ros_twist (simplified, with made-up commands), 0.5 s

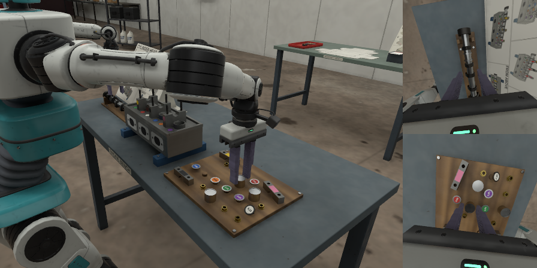R 412 -445 31, 0 0 -100, -99 15 0, 38. L 494 345 84, 0 0 -100, 99 -15 0, 45. Base. Camera -178 -865 504, 65 63 -43, 70 -71 1

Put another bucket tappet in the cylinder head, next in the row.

right_twist: {linear: {x: 0.000, y: 0.001, z: -0.002}, angular: {x: 0.00, y: 0.00, z: 0.00}}
right_gripper: {position: 0.000}
left_twist: {linear: {x: 0.000, y: 0.000, z: 0.000}, angular: {x: 0.00, y: 0.00, z: 0.00}}
left_gripper: {position: 0.045}
cmd_vel: {linear: {x: 0.000, y: 0.000}, angular: {z: 0.000}}
